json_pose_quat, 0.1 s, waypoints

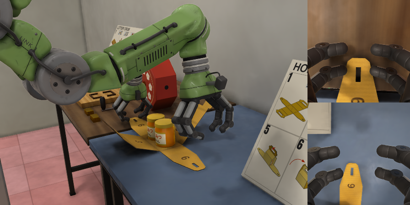R 361 -247 116, 0 -20 -98, -100 -1 0, 47, tips 18 -32 131, 18 31 131, -18 31 131, -18 -31 131. L 418 261 13, 2 31 -95, 100 -8 -1, 29, tips 18 22 130, 18 -22 130, -18 -25 131, -18 25 131. Base. Camera -110 -845 439, 47 83 -29, 86 -51 -8
{"right": {"position": [0.361, -0.247, 0.116], "rotation": [0.073, 0.708, -0.699, 0.072], "gripper": 0.047, "thumb": [0.018, -0.032, 0.131], "index": [0.018, 0.031, 0.131], "middle": [-0.018, 0.031, 0.131], "ring": [-0.018, -0.031, 0.131]}, "left": {"position": [0.418, 0.261, 0.013], "rotation": [0.108, -0.727, -0.669, -0.113], "gripper": 0.029, "thumb": [0.018, 0.022, 0.130], "index": [0.018, -0.022, 0.130], "middle": [-0.018, -0.025, 0.131], "ring": [-0.018, 0.025, 0.131]}, "base": [0.000, 0.000, 0.000]}

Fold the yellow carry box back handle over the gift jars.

{"right": {"position": [0.360, -0.246, 0.116], "rotation": [0.071, 0.704, -0.703, 0.071], "index": [0.018, 0.032, 0.131]}, "left": {"position": [0.421, 0.262, 0.013], "rotation": [0.107, -0.728, -0.667, -0.116], "index": [0.018, -0.022, 0.131], "middle": [-0.018, -0.012, 0.125], "ring": [-0.018, 0.013, 0.126]}}
